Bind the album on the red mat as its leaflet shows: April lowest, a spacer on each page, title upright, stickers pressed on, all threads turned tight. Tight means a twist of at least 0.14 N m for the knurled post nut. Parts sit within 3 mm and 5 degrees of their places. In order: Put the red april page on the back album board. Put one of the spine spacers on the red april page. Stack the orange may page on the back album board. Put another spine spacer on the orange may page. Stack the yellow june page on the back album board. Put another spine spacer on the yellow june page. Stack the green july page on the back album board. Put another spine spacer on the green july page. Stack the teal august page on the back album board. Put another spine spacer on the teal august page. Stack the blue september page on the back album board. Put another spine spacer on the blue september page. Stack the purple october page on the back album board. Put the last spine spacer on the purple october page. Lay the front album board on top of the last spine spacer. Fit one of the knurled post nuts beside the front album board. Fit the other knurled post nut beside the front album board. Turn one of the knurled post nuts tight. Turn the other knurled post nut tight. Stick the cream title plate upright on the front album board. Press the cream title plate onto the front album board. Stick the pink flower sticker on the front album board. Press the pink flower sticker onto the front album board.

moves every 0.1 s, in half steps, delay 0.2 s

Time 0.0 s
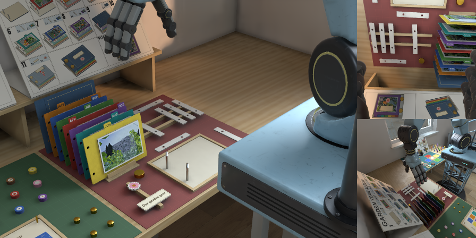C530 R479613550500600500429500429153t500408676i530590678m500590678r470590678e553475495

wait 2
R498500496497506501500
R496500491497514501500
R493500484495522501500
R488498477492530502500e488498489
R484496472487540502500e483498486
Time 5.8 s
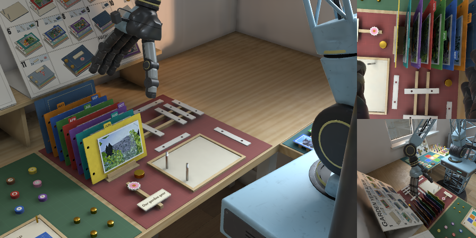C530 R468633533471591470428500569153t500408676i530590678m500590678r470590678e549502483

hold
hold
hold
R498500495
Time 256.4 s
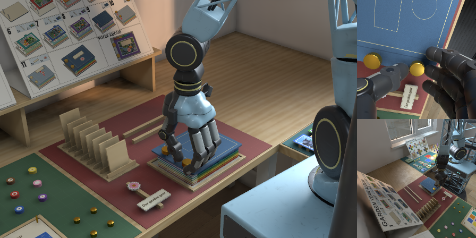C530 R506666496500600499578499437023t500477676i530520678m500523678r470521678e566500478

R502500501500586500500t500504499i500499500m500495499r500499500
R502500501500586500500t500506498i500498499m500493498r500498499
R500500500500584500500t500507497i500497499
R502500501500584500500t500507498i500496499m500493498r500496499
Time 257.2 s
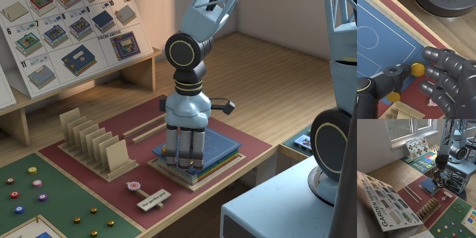C530 R507666496500600500471500404019t500480675i530516677m500523679r470515677e562499471

R501500498500586500500t500506498m500491498
R501500498500584500500r500499500
R501500498500584500500i500499500
R501500498500584500500
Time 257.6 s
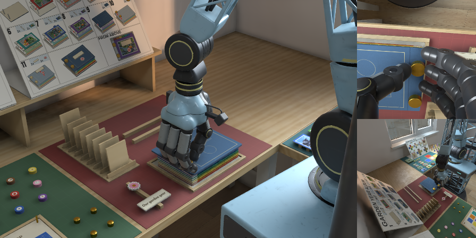C530 R507666496501600500422500438019t500480675i530515677m500523679r470515677e560498468

R500500500500584500500
R500500500500586500500
R501500498500586500500
R501500498500584500500
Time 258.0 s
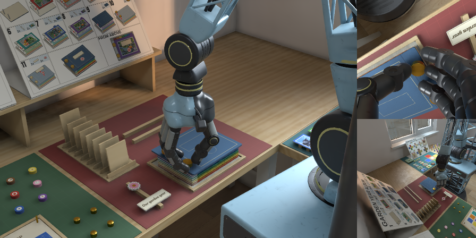C530 R507666496500600500401500485019t500481675i530514677m500523679r470514677e560498467

R500500500500584500500
R500500500500584500500
R500500500500586500500
R500500500500586500500t500505499
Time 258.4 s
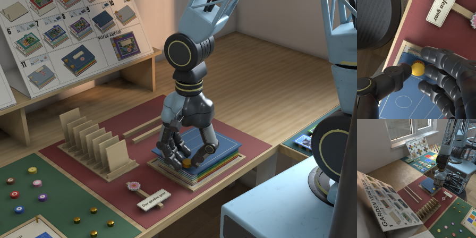C530 R507666496500600500414501551019t500481675i530514677m500523679r470514677e558498464

R498502499500584500500
R498502499500584500500
R498500499500584500500
R500500500500586500500t500504498i500501500r500501500
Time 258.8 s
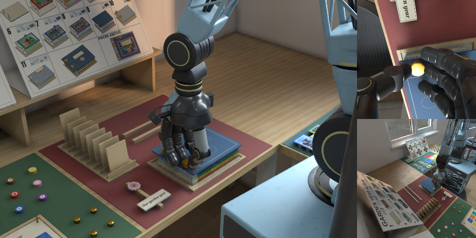C530 R507666496500600500458501591019t500481675i530514677m500523679r470514677e557498463

R500500500500586500500t500504499m500492498
R500502500500584500500t500503499
R498502499500584500500
R498502499501584498500t500504499
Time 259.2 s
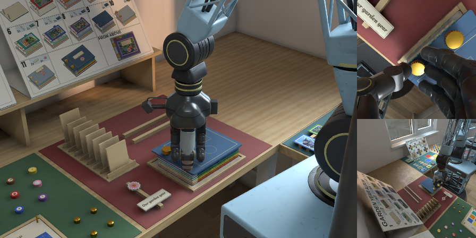C530 R506665496500600499516501599019t500480675i530515677m500522679r470515677e556498461

R497502501501584498500
R499502502500582500500
R499502502502580501500
R500502500502578501500e499500502
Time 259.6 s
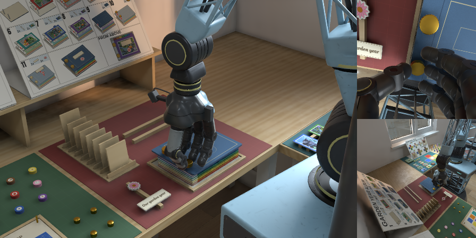C530 R506665496501600499569500573018t500481675i530515677m500522679r470515677e554498459

R500502500500576500500
R499502502500578500500t500502499
R499502502500578500500e497502501
R500504500500564500500
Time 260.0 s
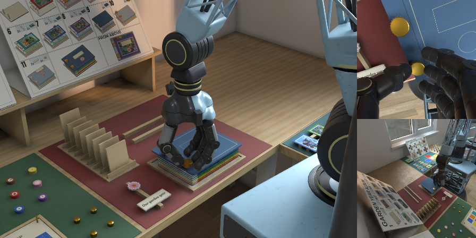C530 R506665496500600500597500526018t500481675i530515677m500522679r470515677e554498459

R501502503500534500500
hold
hold
R500502500500496500500m500494498
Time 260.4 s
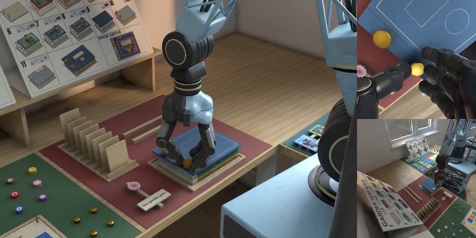C530 R506665496500600500600500497018t500480675i530515677m500522679r470515677e554498459

R498502499500492500500t500501500m500498499
R500502500500488500500t500499500m500501500
R500502500500484500500i500501500r500501500
R501498498500462500500t500498500i500502500m500501500r500502500
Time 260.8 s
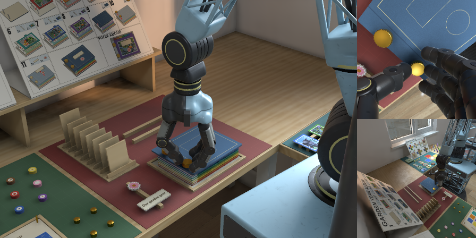C530 R506665496500600500600500500019t500480675i530515677m500522679r470515677e554498459

R501494498500438500500
R501490498500420500500t500497500i500503500m500503500r500503500
R501490498500414500500t500493500i500508500m500505499r500508500
R500490500500410500500t500492500i500510501m500506499r500510501
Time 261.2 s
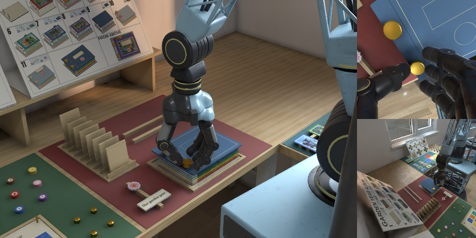C530 R506664496500600500593500538023t500478675i530517677m500524679r470517677e556498459

R500490500500410500500i500509501m500504499r500509501
R500490500500410500500t500496501i500506501m500501500
R503492499500410500500
R500494500500410500500r500502500
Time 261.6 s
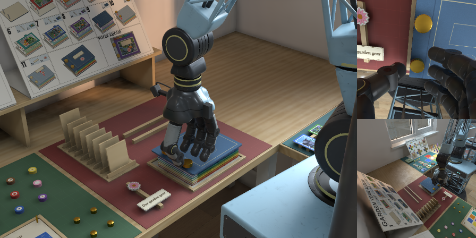C530 R506663496500600500559500581035t500471675i530526678m500529678r470526678e558497459

R498498504498410499500t500499500
R494500508498410499500
R493502510500410500500
R491500511500410500500
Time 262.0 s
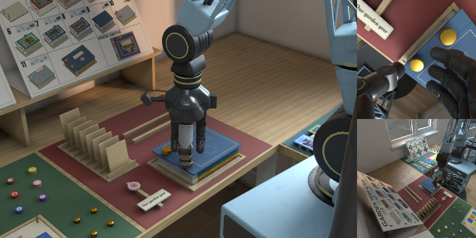C530 R506662496501600499491501600036t500470676i530528678m500529678r470528678e560497461

R491500511500410500500
R487500514500410500500
R486500518500410500500
R483500519500410500500
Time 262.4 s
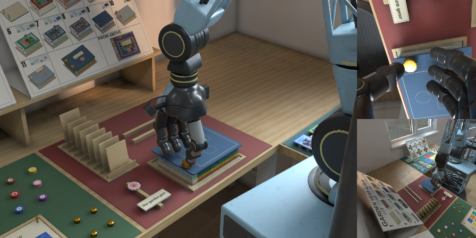C530 R504662499501600500433501574036t500469676i530528678m500529678r470529678e559498464

R482500521500410500500
R482498521499410502500
R482500521499408502500
R482500521500406500500
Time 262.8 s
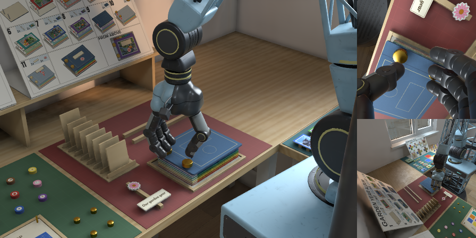C530 R500662503500600500402500520036t500469676i530528678m500529678r470529678e558499469

R483500519500404500500
R485500515500406500500
R487500514500406500500
R489500510500406500500
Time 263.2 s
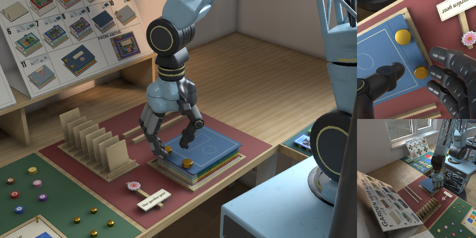C530 R497662506500600499407500462036t500469676i530528678m500529678r470529678e557500473

R491500511501406503500
R491502509501406503500
R495506507500406500500
R497508501500406500500
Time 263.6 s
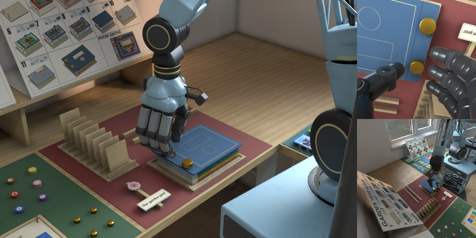C530 R494662509500600499458500409036t500469676i530528678m500529678r470529678e559501480

R498510499500406500500
R499510497500404500500e516512538
R498510499500404500500e517512540
R500510500499408502500
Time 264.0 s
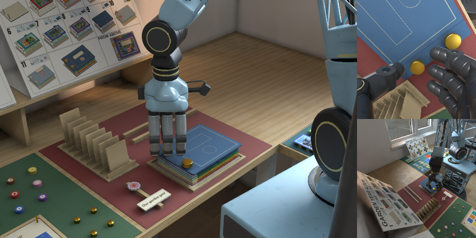C530 R494663509501600499516499401036t500469676i530528678m500529678r470529678e560503484

R500508500499414502500
R500508500500422500500e509510528
R500506500500446500500e502504514
hold
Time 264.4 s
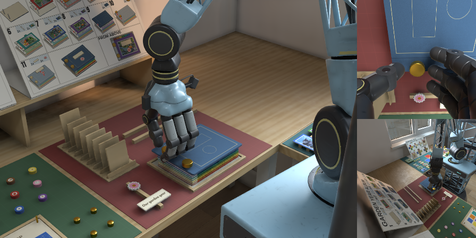C530 R494665509500600499572499430036t500469676i530528678m500529678r470529678e563505492

hold
hold
R500500500500504500500t500503500i500498500m500497500r500498500
R500500500500508500500t500507500i500494500m500493500r500494500
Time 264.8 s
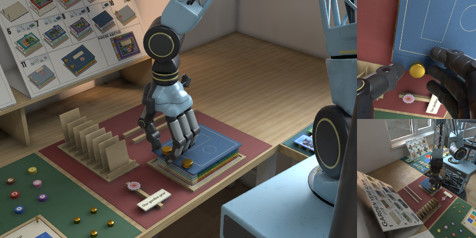C530 R494666509501600499582499443036t500469676i530528678m500529678r470529678e563506494

R500498500500510500500t500510500i500491500m500494500r500491500
R500498500500514500500t500505500i500495500m500494500r500491500
R500500500500540500500t500505500i500495500m500494500r500496500
R500500500500566500500t500501499i500501500m500498499r500501500
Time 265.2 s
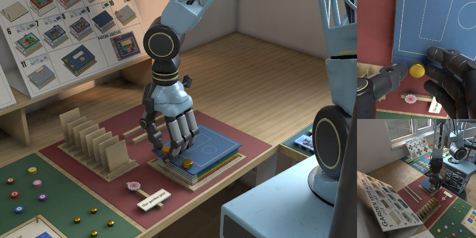C530 R494666509500600499578499438023t500477676i530521678m500523679r470521678e563506493

R500500500500582500500t500504499i500499500m500497499r500501500
R502500501500584500500t500507497i500498499m500496498r500499499
R502500501500584500500t500509497i500496499m500495498r500497499
R502498501501584498500t500508497m500494498
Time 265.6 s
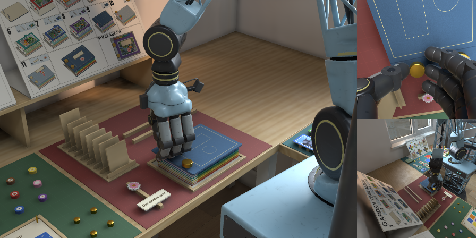C530 R494666509500600499544499410022t500477676i530521678m500523679r470521678e561505490

R502498501501586498500m500493498r500497500
R502498501500586500500
R503498499500584500500i500499500m500492498
R503498499500584500500t500506498
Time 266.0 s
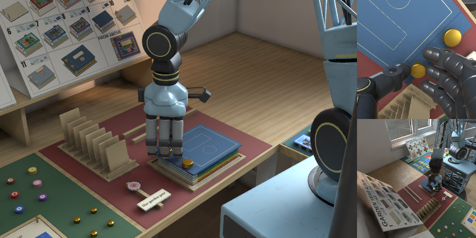C530 R494666509500600499477499403021t500480675i530517677m500523679r470517677e557503484

R501498498500584500500m500491497
R501498498500584500500
R501500498501584498500
R500498500501584498500
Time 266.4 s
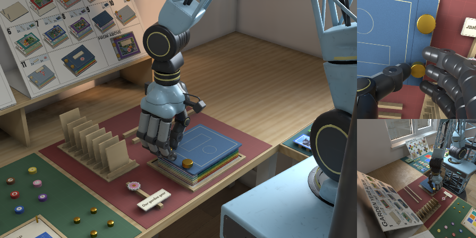C530 R494666509500600499427499432021t500480675i530516677m500523679r470517677e554502479

R500498500500584500500
R501498498500584500500
R501498498500586500500
R501498498500586500500
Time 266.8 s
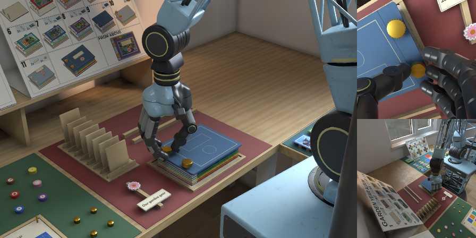C530 R494666508500600500401500485021t500480675i530516677m500523679r470517677e552502476

R501498498500584500500
R501498498500584500500
R501498498500584500500
R500498500500584500500
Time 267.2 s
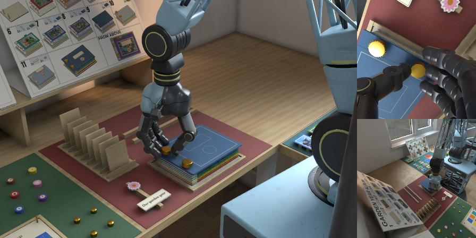C530 R494666508500600499407500537021t500480675i530516677m500523679r470517677e550502473

R500498500500584500500
R498498499500584500500
R498498499500586500500
R500498500501586498500
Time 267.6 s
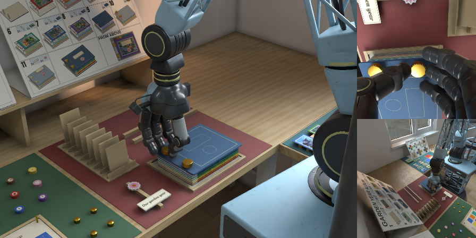C530 R494666508500600499444501583021t500480675i530516677m500523679r470517677e548502470

R500498500501584498500
R499498502500584500500
R499498502500584500500
R499498502500584500500
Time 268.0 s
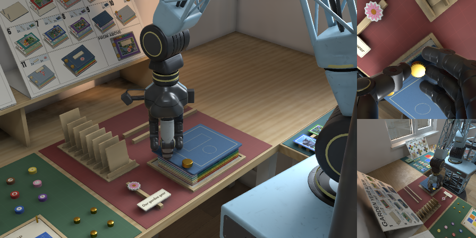C530 R494666508501600499508501600021t500480675i530516677m500523679r470517677e544502466

R500498500500580500500e496500494
R500498500500576500500e502500501
R499498502500574500500e503500503
R499500502500574500500
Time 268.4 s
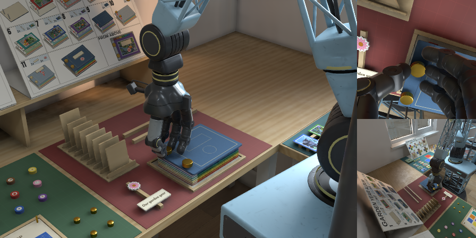C530 R494666508500600499556500583021t500479675i530516677m500523678r470517677e543502464

R499498502500574500500e502500501
R500498500500574500500
R501498503500574500500e501500498
R500498500501574498500t500507498m500491497e499500497
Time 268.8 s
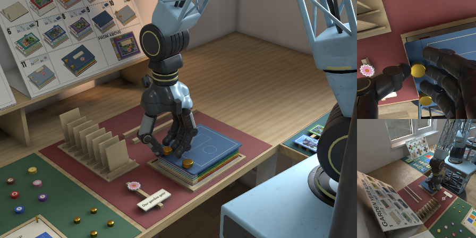C530 R493666508500600499590500544021t500479675i530516677m500523678r470517677e543502465

R501498503501572498500
R502498501500572500500e500500500
R502500501500574500500i500499499e503498503
R501498503500558500500
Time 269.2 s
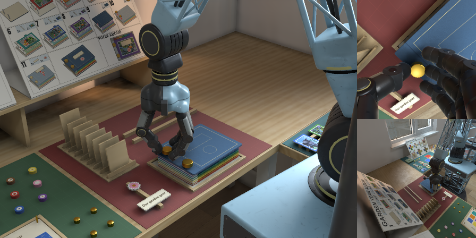C530 R493666508501600499599499488020t500480675i530516677m500523678r470517677e542502464

R500498500500530500500
hold
hold
hold
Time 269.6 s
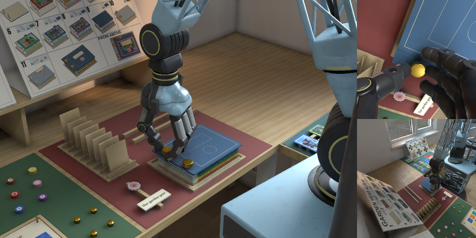C530 R493666508500600499592499462020t500480675i530515676m500523678r470517677e543502464

R500500500500500500500
Rt500505498m500493498
R500498500500496500500t500501500m500498500
R500498500500492500500t500499500m500501500
R500498500500490500500i500501500r500501500
R500500500500482500500t500499500i500502500r500502500
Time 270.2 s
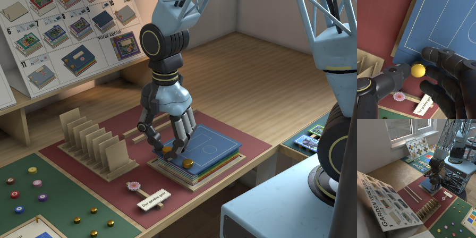C530 R493666508500600499593499464022t500479676i530515676m500524679r470517677e543502464

R501500498500454500500t500499500m500501500
R501500498500424500500t500496500i500504500m500503500r500504500
R501500498500408500500t500491500i500509501m500507500r500509501e517498521
R501500498500406500500i500510502m500505500r500509501
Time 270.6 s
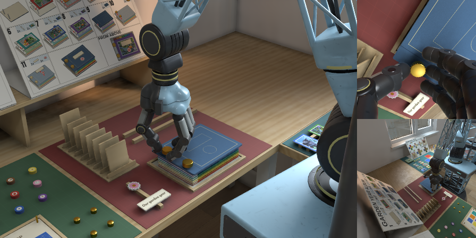C530 R493666508500600499599499486024t500478676i530517676m500525679r470518677e543502465

R500500500500406500500m500502499
R501500498500406500500i500505501m500499499r500504500
R501500498500406500500t500499500
R503500499499406502500m500499500
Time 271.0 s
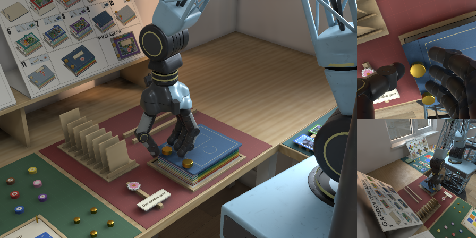C530 R493666508501600500582499557037t500469676i530527678m500529678r470527678e547502470

R503500499499406502500
R502500501500406500500
R500498500500406500500
R500500500498408499500
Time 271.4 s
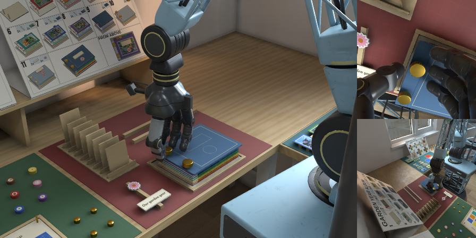C530 R494666508500600500537500593036t500469676i530528678m500529678r470529678e549502472

R503500499498408499500
R503500499500406500500
R502500501500406500500
R502500501500406500500
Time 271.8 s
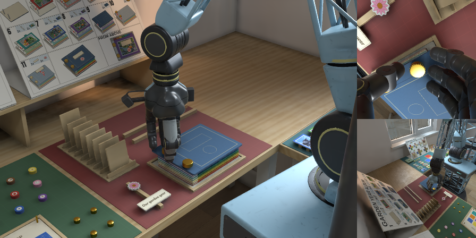C530 R494666508501600500464501593036t500469676i530528678m500529678r470529678e552502476

R501500503500406500500e519504526
R502500501499406502500
R502500501499406502500
R502500501500406500500
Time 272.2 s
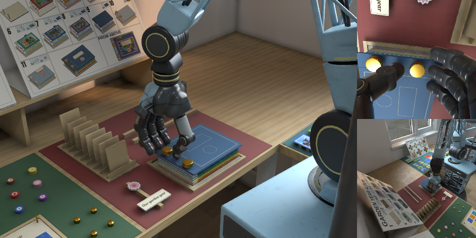C530 R494666508501600500418500558036t500469676i530528678m500529678r470529678e554502479

R502500501500406500500
R501500503500406500500
R499500502500408500500
R499500502500408500500
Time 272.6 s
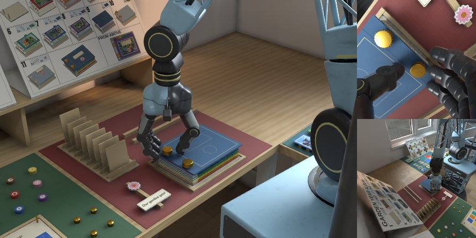C530 R495666508500600500401500486036t500469676i530528678m500529678r470529678e559503485

R499500502500406500500
R499500502500408500500
R497500501500414500500
R497500501500420500500e510506522
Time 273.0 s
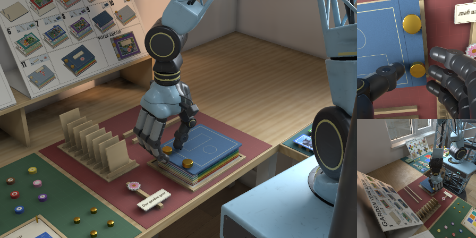C530 R494666509500600500430500428036t500469676i530528678m500529678r470529678e563505491

R499500502500424500500e502502505
R500500500500426500500e500500500
R500500500500426500500e500502500
R499500502500426500500e499500502
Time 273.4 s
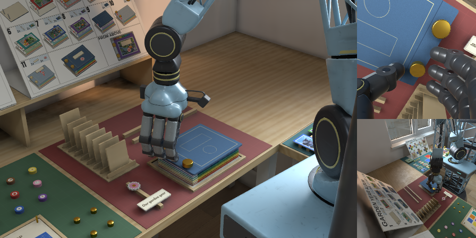C530 R494666509500600500472500404036t500469676i530528678m500529678r470529678e564506494

R498500499500426500500e496500498
R498500499500426500500e499500502
R500500500500424500500e500500500
R500500500500424500500e503502503
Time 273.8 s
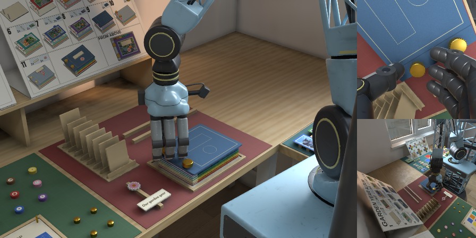C530 R494666509500600499524499403036t500469676i530528678m500529678r470529678e563506494

R498500499500426500500e502500501
R498500499500426500500e501500503
R499498497499444502500
R501500498500472500500
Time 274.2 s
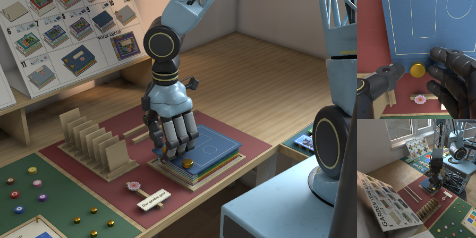C530 R494666509501600500575499433036t500469676i530528678m500529678r470529678e564506495

hold
R500500500500500500500
hold
hold
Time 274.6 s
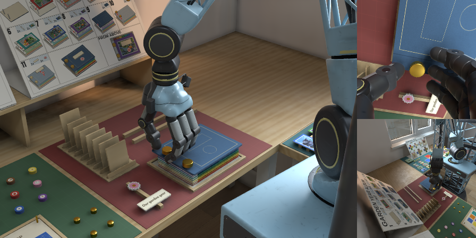C530 R494666509501600500582499443036t500469676i530528678m500529678r470529678e564507495

R500500500500504500500t500502500i500498500m500498500r500498500
R500500500500508500500t500506500i500495500m500494500r500495500
R500500500500510500500t500509500i500491500m500491500r500492500
R500500500500514500500t500505500i500495500m500495500r500494500
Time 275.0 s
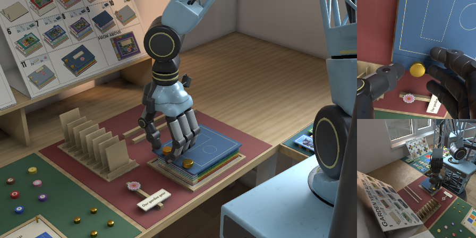C530 R494666509500600499581499441033t500471676i530527678m500527678r470527678e564506495

R500500500500540500500t500505500i500495500m500495500r500495500
R499500502500568500500t500504500i500496500m500500499r500495500
R499500502500584500500t500503499i500499500m500497499r500499500
R501498503500586500500t500505498i500499499m500496498r500499499
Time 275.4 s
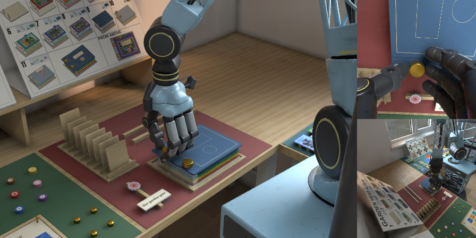C530 R494666509500600499568499427023t500477676i530521678m500523679r470521678e563506494

R502498501500586500500t500507497i500498499m500493498r500499499
R502500501501586498500
R503500499501586498500i500497499m500492498r500498499
R503500499500586500500t500506498
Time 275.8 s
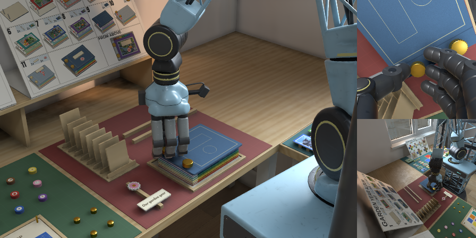C530 R494666509500600499506499400021t500479675i530518677m500523678r470518677e559504487

R503498499500586500500
R500498500500586500500r500499500
R501500498500586500500
R501500498500586500500
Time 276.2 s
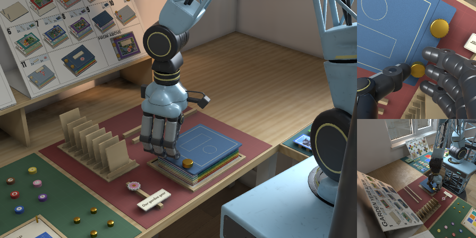C530 R494666509500600499448500415020t500480675i530516676m500523678r470517676e556503482

R501500498500586500500
R501498498500586500500
R501498498500586500500
R501500498501586498500
